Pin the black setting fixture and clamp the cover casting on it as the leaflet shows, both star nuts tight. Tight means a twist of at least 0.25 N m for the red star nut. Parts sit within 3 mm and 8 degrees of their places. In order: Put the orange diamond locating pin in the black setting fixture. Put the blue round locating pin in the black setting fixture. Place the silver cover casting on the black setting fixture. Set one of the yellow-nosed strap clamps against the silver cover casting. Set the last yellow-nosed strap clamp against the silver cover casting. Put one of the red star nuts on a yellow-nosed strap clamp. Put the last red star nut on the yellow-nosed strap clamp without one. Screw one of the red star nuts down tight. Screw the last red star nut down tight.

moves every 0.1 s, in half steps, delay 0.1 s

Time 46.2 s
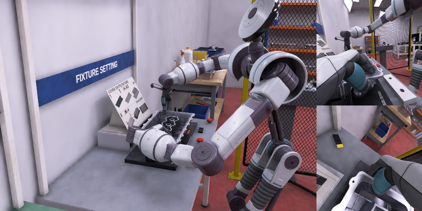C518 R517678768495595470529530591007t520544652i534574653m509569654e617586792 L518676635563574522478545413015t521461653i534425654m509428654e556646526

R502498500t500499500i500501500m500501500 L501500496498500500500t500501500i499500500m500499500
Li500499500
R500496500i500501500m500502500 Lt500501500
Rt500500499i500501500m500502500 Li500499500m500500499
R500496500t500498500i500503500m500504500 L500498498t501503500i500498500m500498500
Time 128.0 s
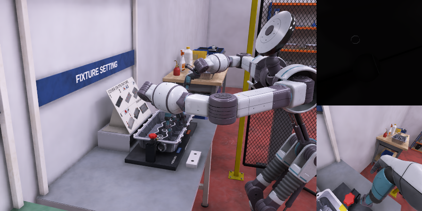C518 R554639786465594497495502600061t521502654i521614654m509555593e668589822 L532645614529591471425503433061t522497653i522387655m509445592e570595539

R535468530500480524500 L491466468477482478500e492482511
R526476525499486518500 L458472483477482480500e474480542
R512488514498492510500 L446480495480486484500e470464554
R501498506499498504500 L453488500488492490500e475450551
R498502502500500502500 L474494500493496495500e487466530
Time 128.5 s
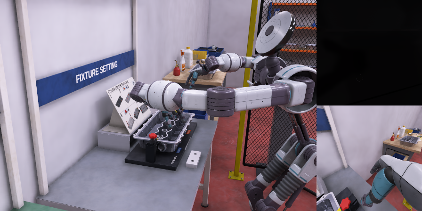C518 R561632792452587491481500598061t521502654i521614654m509555593e696591819 L527636607549578461437501423061t522497653i522387655m509445592e568589543

L492496499e496484511
hold
hold
hold
hold
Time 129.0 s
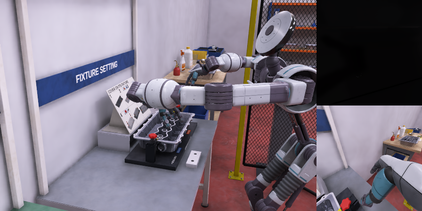C518 R561632792451587491482500598061t521502654i521614654m509555593e697591819 L525635607550577460438500422061t522497653i522387655m509445592e566584547

L498502502
R500500500 L496504501
R500502502 L494504501
R498502502 L494504501
hold
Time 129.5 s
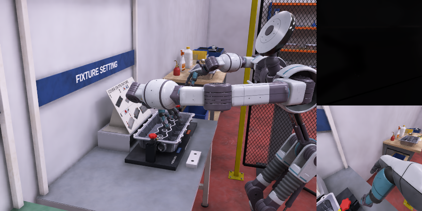C518 R561632792451587491482500598061t521502654i521614654m509555593e697591819 L524636607550576460437500422061t522497653i522387655m509445592e566584548

hold
hold
hold
hold
hold
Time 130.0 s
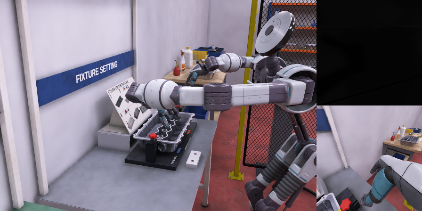C518 R560632792451587491482500598061t521502654i521614654m509555593e697591819 L524636608550577460437500422061t522497653i522387655m509445592e566585548

hold
hold
hold
hold
hold
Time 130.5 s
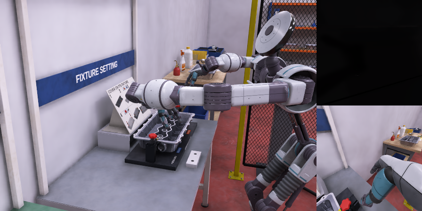C518 R560632792451587491482500598061t521502654i521614654m509555593e697591819 L524636608550577460437500422061t522497653i522387655m509445592e566585548

done
